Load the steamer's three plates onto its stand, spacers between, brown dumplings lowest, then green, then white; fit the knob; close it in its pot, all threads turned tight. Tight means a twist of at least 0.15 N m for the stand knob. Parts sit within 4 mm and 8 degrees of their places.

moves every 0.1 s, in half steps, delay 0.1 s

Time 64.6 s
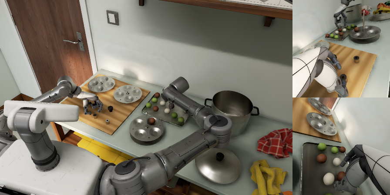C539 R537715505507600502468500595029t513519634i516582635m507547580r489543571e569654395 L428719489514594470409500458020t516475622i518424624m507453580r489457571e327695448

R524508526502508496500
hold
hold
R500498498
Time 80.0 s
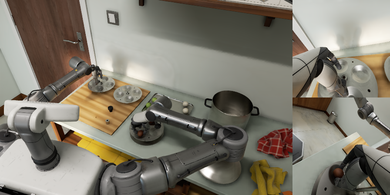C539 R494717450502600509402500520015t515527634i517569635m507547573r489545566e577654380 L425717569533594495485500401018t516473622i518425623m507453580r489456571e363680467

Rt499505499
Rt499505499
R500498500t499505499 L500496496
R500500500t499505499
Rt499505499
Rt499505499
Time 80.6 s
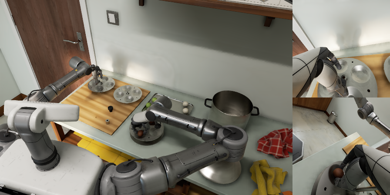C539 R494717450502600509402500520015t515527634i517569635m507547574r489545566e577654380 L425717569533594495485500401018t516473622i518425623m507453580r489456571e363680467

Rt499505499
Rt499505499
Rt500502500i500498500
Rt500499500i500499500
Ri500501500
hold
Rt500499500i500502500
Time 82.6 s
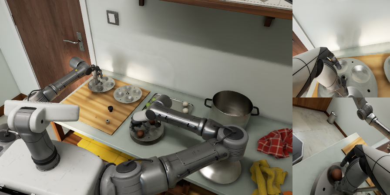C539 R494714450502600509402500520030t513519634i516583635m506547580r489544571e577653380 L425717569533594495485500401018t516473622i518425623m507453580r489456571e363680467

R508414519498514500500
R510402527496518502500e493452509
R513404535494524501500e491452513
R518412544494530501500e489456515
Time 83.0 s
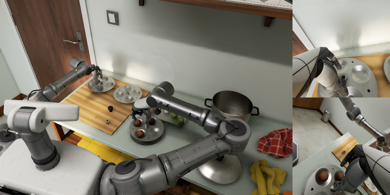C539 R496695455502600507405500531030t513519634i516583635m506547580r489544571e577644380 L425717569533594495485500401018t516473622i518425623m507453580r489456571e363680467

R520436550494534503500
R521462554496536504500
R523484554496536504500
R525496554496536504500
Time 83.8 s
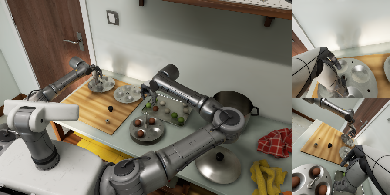C539 R506687480497600497436500576030t513519634i516583635m506547580r489544571e572640388 L425717569533594495485500401018t516473622i518425623m507453580r489456571e363680467

R525556552497538506500
R525564554499536506500e487536529
R525570554499536506500
R523568552500536504500
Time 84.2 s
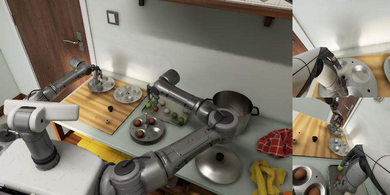C539 R511698491492600496456500590030t513519634i516583635m506547580r489544571e571645392 L425717569533594495485500401018t516473622i518425623m507453580r489456571e363680467

R524568550500536504500
R522564548499534506500
R517554540502530504500
R512540527502522502500
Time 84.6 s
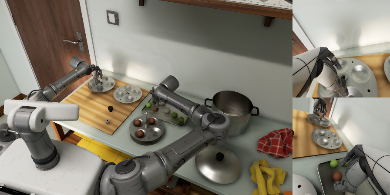C539 R516713503486599497482501598030t513519634i516583635m506547580r489544571e567656399 L425717569533594495485500401018t516473622i518425623m507453580r489456571e363680467

R507526515502512502500
R504510504
hold
hold
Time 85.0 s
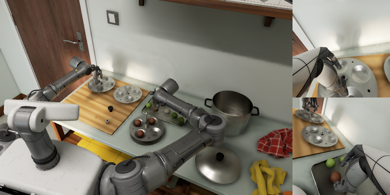C539 R517716505485599498488500599030t513519634i516583635m506547580r489544571e566659400 L425717569533594495485500401018t516473622i518425623m507453580r489456571e363680467

R498500498
hold
R498502498t500501500i500498500 L500500496
R498516496t501505500i500495500 L502516498
R498530496 L504532498
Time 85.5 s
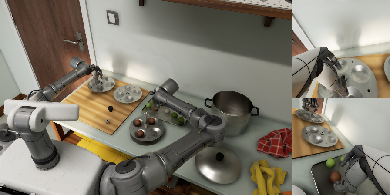C539 R517717505485599498488500599029t513519634i516582635m506547580r489544571e566660400 L425718569533594495485500401018t516473622i518425623m507453580r489456571e364681467

R498530498i500495500 L502534498
R498520498t501504500i500495500 L500524498
R498508498i500495500 L498510496
R500500498t501503500i500495500
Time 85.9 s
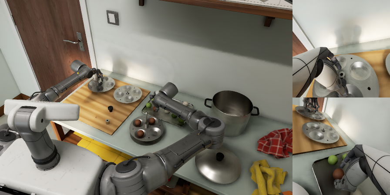C539 R517723505485599498488500599020t514525634i516576636m506547580r489544571e565663400 L426724569533594495485500401018t516473622i518425623m507453580r489456571e365683466

Rt501504500i500495500
Ri500495500
R500496498t500501500i500498500
R498492498t500503499i500495498m500500498r500500498 Lt500501500
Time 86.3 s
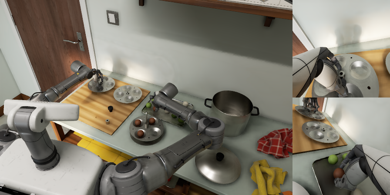C539 R517723505485599498488500599016t515527634i516573636m506547580r489544571e566663400 L426724569533594495485500401018t516473622i518425623m507453580r489456571e365683466

R498484498t500503499m500500497r500500497
R499474494t500506499i500494499m500500496r500500497e500484502
R498464476500498500500i500496500m500500497r500500497e509472493
R496456453500494500500m500500497r500501497
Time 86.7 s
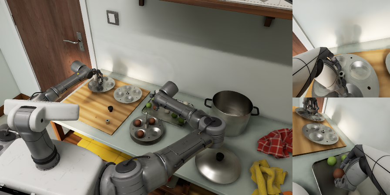C539 R517718503485599498487500599015t515527634i516571636m507547576r489544568e567659398 L426724569533594495485500401018t516473622i518425623m507453580r489456571e365683466

R494450429500490500500t500505499i501495499
R493450415500488500500
R492456405498486500500
R493462401498486500500
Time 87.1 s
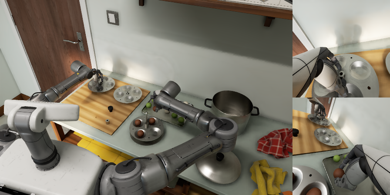C539 R516709486486599498479499598015t515528634i517571636m507547574r489545566e574652386 L426724569533594495485500401018t516473622i518425623m507453580r489456571e365683466

R493476399498486500500
R493494399498486502500
R493512401498484502500e520484435
R492528405498486502500
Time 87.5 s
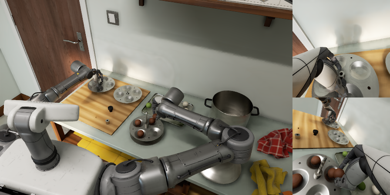C539 R515707466486599496469499595014t515528634i517571636m507547574r489545566e580647370 L426724569533594495485500401018t516473622i518425623m507453580r489456571e365683466

R493538425498490502500
R494540451498492500500
R498534476
R499526492
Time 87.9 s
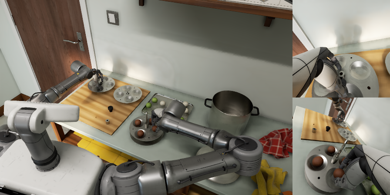C539 R514715454487599495464500593014t515528634i517571636m507547574r489545566e582649363 L426724569533594495485500401019t516474622i518425623m507453580r489456571e365684467

R498514498
L498500498
hold
Lt500499500
hold
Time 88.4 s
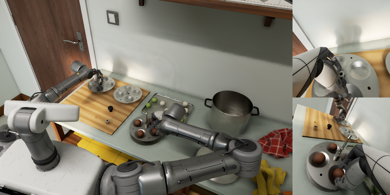C539 R514717454486599495464500593014t515528634i517570636m507547574r489545566e582650363 L426724569533594495485500401018t516473622i518425623m507453580r489456571e365684467

hold
Rt500502500i500498500 Lt500497500i500503500
Rt500499500i500501500 Lt501495500i500505500
hold
Rt500499500 Lt501496500i501504500
Rt500499500i500501500 Lt501496500i501504500
Rt500499500i500502500 Lt501496500i501504500
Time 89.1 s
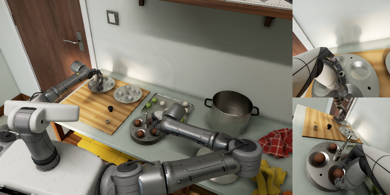C539 R514717454486599495464500593016t515527634i517572636m507547574r489545566e582650363 L426725569533594495485500401010t517468622i518431623m507453580r489456571e365684467

Rt499495500i500505500 Lt500501500i500504500
Rt499492500i500509500m500500502r500499503 Li500504500
Ri500509500r500499504 Lt500498500i500501500
Rm500500505r500499504 Lt501492498i501505497m500500497r500500498
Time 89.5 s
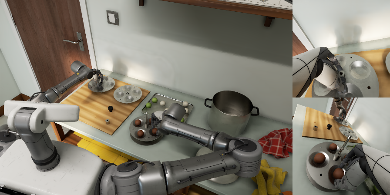C539 R514717454486599495464500593026t514521634i517579636m507547575r489544567e582650363 L426725569533594495485500401008t517468622i519434624m507453580r489456571e365684467

Rt500499500 Lt501487496i501509495r500500497
Rr500500502 Lt501488496i502511495m500500496r500500497
Rm500500501 Lt501490497i502509496m500500497r500500497
Ri499500500 Lt500495499i501505498m500500497r500500497
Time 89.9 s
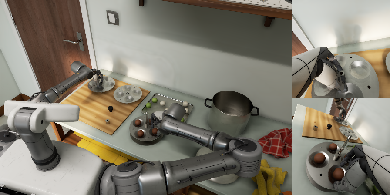C539 R514717454487599495464500593030t513519634i517583636m507547579r489544571e582650363 L426725569533594495485500401005t517465621i519435623m507453576r489456568e365684467

R498488498 Lt500496500i500504499m500500497r500500497
R498474498 Lt500496499m500500497r500499497
R513470507500506500500 Lt500495499m500500497r500499497
R538474525500516500500 Lt500495499m500500497r500499497
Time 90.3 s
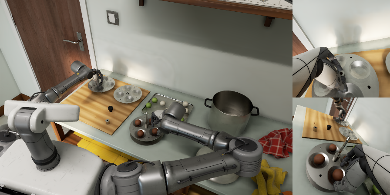C539 R514713454486599495464500593030t513519634i516583636m507547580r489544571e582648362 L426725569533594495485500401006t517465622i518434623m507453573r489456564e365684467

R565484542500526500500
R582494553500532500500 Lt500495499m500500497r500499498
R589504558500534500500
R589510560502536500500e496512522
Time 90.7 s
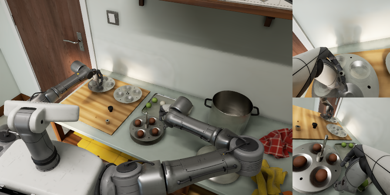C539 R529711464485599497483500599030t513519634i516583636m507547580r489544571e582648363 L426725569533594495485500401006t517465622i518434623m507453569r489455561e365684467

R585516558502536498500 L498492498
R584520554502534498500 L498482498
R570520544502528498500 L503470488t500494498i501506498m500499499r500499499
R551514533502522498500 L513458471500504500500t500493498i501507498
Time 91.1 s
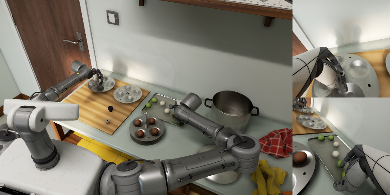C539 R547715477484599501508500600030t513519634i516583636m507547580r489544571e581651367 L426723569533594495485500401006t517465622i518434623m507453568r489454561e364682467

R528506519500514498500 L523456448500508500500t500494498i501506498
R510500505 L537458423500512500500t500493498i501507497
L546460408500514498500t500492497i502508496e465512491
R498498498502500498500 L551462402498514498500t500491497i502510496e472508494
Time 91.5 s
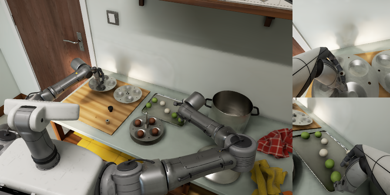C539 R553717481485599502516501599030t513519634i516583636m507547580r489544571e581653369 L431715559532595494480501402005t517465622i518435624m507452567r489453560e358684465

L551462402498514500500t500490496i502511495
L553464402498516500500t500488496i502512494
L553462402498516500500t500488496
L551462402498516500500t500488496
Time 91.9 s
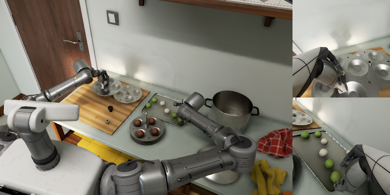C539 R553717481485599503516500599030t513519634i516583636m507547580r489544571e581653369 L442708539532594491471501404005t517464622i519436623m507452567r489453560e352686463

L551462402498516500500t500488496
L553462402498516500500t500488496
L553462402498514500500t500488496
L553462402498514500500t500488496
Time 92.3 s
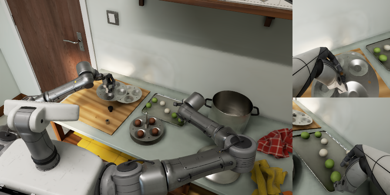C539 R553717481485599503516500599030t513519634i516583636m507547580r489544571e581653369 L455699516530595488459501409005t517464622i519436623m507452567r489453560e354686463

L551462402498516500500t500488496e527488510
L553462402498516500500t500488496e533486511
L551464404498516500500t500488496e539486511
L548464408498514500500t500488496
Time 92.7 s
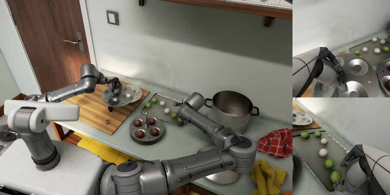C539 R553717481485599503516500599030t513519634i516583636m507547580r489544571e581653369 L466692495529595484450501413005t517464622i519436623m507452567r489453560e361684466

L541470421498512500500t500488496
L529476442498510500500t500488496
L515486465t500488496
L505492484t500488496
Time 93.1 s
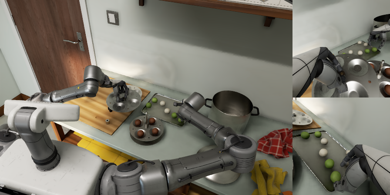C539 R553717481485599503516500599030t513519634i516583636m507547580r489544571e581653369 L474687481527595482444500417005t517464622i519436623m507452567r489453560e367682467

Lt500488496
Lt500488496
Lt500488496
Lt500488496
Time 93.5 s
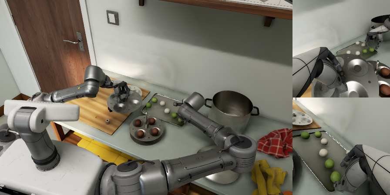C539 R553717481485599503516500599030t513519634i516583636m507547580r489544571e581653369 L475686480527594481444500417005t517464622i519436623m507452567r489453560e367682467

Lt500488496
L496496500t500488496
Lt500488496
L496498500t500488496
Lt500488496
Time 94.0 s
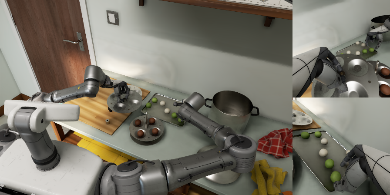C539 R553717481485599503516500599030t513519634i516583636m507547580r489544571e581653369 L474686480527594481444500417005t517464622i519436623m507452567r489453560e367682467

Lt500488496
L500496496t500488496
L517496487500504498500t500488496
L536498475500508498500t500488496
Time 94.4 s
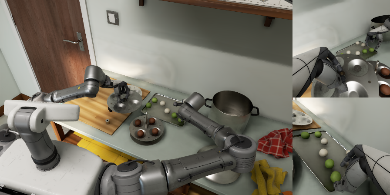C539 R553717481485599503516500599030t513519634i516583636m507547580r489544571e581653369 L476686479527594481443500418005t517464622i519436623m507452567r489453560e369682467

L562498459498512500500t500488496i502511495
L581498449498516498500t500488496
L587498445498518498500t500488496
L581498447498516498500t500488496
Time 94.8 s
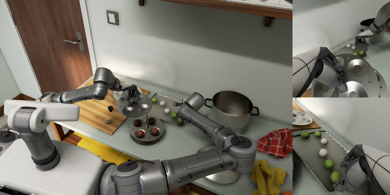C539 R553717481485599503516500599030t513519634i516583636m507547580r489544571e581653369 L490687471526594477435499424005t517464622i519436623m507452567r489453560e379682467

L564498457498512498500t500488496
L543498470500510498500t500488496
L522502484500506498500t500488496
L507506493t500488496
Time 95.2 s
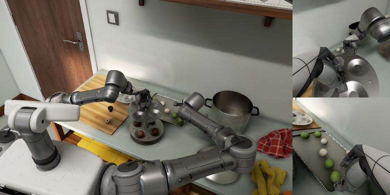C539 R553717481485599503516500599030t513519634i516583636m507547580r489544571e581653369 L503687463524594474428499430005t517464622i519436623m507452567r489453560e393681466

L498512498t500488496
L498516498t500488496
L498518498t500488496
L498516500t500488496
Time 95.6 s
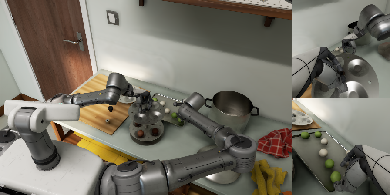C539 R553717481485599503516500599030t513519634i516583636m507547580r489544571e581653369 L503691462524593474428499430005t517464622i519436623m507452567r489453560e392684465

L496510500t500488496
Lt500488496
Lt500488496
Lt500488496
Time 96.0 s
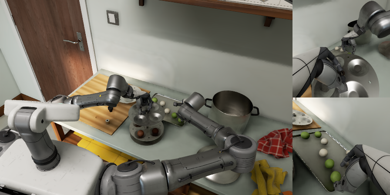C539 R553717481485599503516500599030t513519634i516583636m507547580r489544571e581653369 L503693462525593474428499430005t517464622i519436623m507452567r489453560e392685465

L498500498t500488496
L498518498t500488496
L496542498t500488496
L496558500t500488496
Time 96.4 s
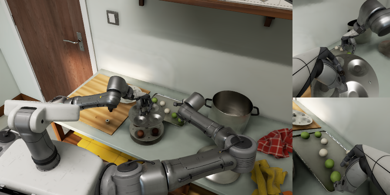C539 R553717481485599503516500599030t513519634i516583636m507547580r489544571e581653369 L503696462524593474428499430005t517464622i519436623m507452567r489453560e392686465

L498562498t500488496
L498546498t500488496
L498530498t500488496
Lt500488496
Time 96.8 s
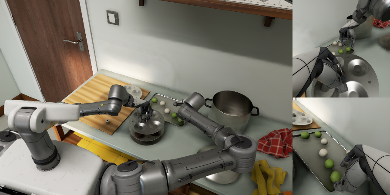C539 R553717481485599503516500599030t513519634i516583636m507547580r489544571e581653369 L503708462524593474428499430005t517464622i519436623m507452567r489453560e389695461

L496502498t500488496
Lt500488496
Lt500488496
R498500498t500502500i500497500 Lt500491497i501509496
R496516500t501505500i501494500 Lt500497499i500503499
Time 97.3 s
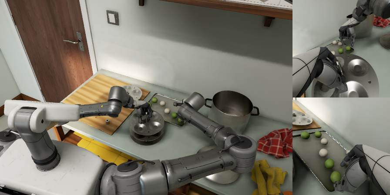C539 R553717481485599503516500599029t513519634i516583636m507547580r489544571e581653369 L503708462525593474428499430005t517464622i519436623m507452567r489453560e389695461

R496530500 Lt500501500i500499500
R496530500t501504500i500494500
R496518498t501504500i500494500 L498496500t500501500
R496506498i499494500 L489486507i500499500
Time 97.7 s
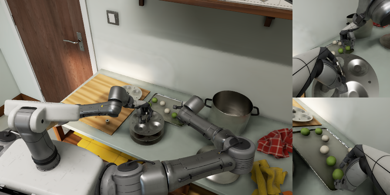C539 R553723481485599503516500599020t514524634i517575636m507547580r489544571e581657370 L503708462525593474428499430007t517466622i519434624m507452567r489453560e389695461

R498500498t501504500i500494500 L476476516t500503500i500497500
Rt501504500i500494499 L456476526t499506500i499493500m500501504r500501503e461478515
Rt500502500i500496499 L433482532502498500500t499508500i499491500m500501506r500503506e439486513
R496496498t500503499i500495498m500500498r500500497 L411488530502496500500m500500506r500503507
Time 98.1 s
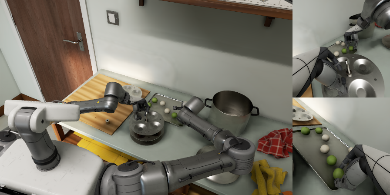C539 R553723481485599503516500599017t515526634i516572636m507547580r489544571e581657370 L495704468525594475429500430015t516471622i518427624m507453571r489455563e381692464

R496492498t501506499i501494499m500500497 L395496525500496500500i499497500m500500507r500502507
R498482498m500500496r500500497 L392506521500496502500t500501500m500500506r500500505
R494472497t500506499m500500497r500500497 L394518519502496502500m500501505
R476456496500498500500e499476506 L396530519502496502500r500500502
